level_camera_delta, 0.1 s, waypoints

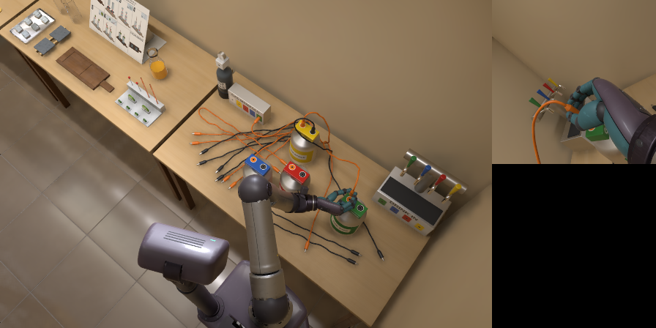R 338 1512 579, 81 8 58, 59 -9 -81, 10, tips 15 34 124, 24 59 125, 8 59 125, -10 43 56, -22 41 51. Base. Camera 2588, -3 91 42, 100 4 0

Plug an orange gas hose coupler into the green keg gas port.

R502521500500500499490t503526489i497487495m498487493r500499500l500500500 B500500500
